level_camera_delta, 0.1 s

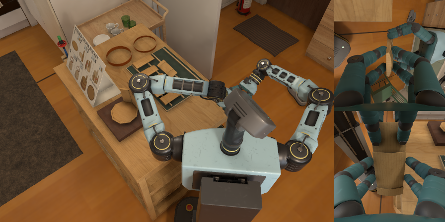R 277 1110 801, -65 54 -53, -63 0 77, 54, tips 19 -35 131, 19 36 131, -19 37 131, -19 -35 131. L 244 1062 775, 41 84 35, 66 -54 52, 4, tips 19 10 130, 19 -10 131, -19 -10 131, -19 10 131. Base. Camera 1328, -4 82 57, 100 5 0

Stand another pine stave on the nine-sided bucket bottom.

R506491505500500500513t500493500i500507500m500508500r500492500 L500495500500500500496t500486493i500522488m500525486r500475486 B500500500
